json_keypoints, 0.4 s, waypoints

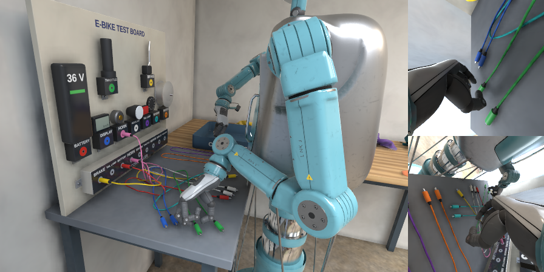R 310 -194 115, 32 9 -94, -37 93 -4, 12, tips 17 28 106, 18 66 108, 6 43 74. L 242 244 14, -25 32 -91, -80 -60 0, 11, tips 18 -28 106, 18 -66 108, 6 -43 74. Base. Camera 92 738 429, 26 -92 -30, -96 -29 4
{"right": {"points": [270.8, -205.3, 228.1, 315.7, -209.3, 115.8, 303.8, -179.5, 114.6], "thumb": [17.3, 27.8, 106.5], "index": [17.7, 66.3, 107.9], "middle": [6.3, 43.5, 74.0]}, "left": {"points": [271.8, 205.1, 123.8, 229.6, 234.6, 14.3, 254.8, 253.4, 14.2], "thumb": [17.5, -28.2, 106.2], "index": [17.8, -65.8, 107.9], "middle": [6.1, -43.5, 74.3]}, "base": [0.0, 0.0, 0.000]}

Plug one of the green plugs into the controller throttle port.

{"right": {"points": [270.8, -205.3, 228.1, 315.8, -209.5, 115.8, 303.7, -179.2, 114.6], "thumb": [17.4, 27.4, 106.8], "index": [17.6, 66.5, 108.0], "middle": [6.0, 43.6, 74.7]}, "left": {"points": [271.5, 205.5, 106.6, 229.2, 235.0, -2.9, 254.4, 253.8, -3.0], "thumb": [17.3, -27.5, 105.7], "index": [17.9, -65.8, 107.7], "middle": [6.3, -43.6, 74.4]}}
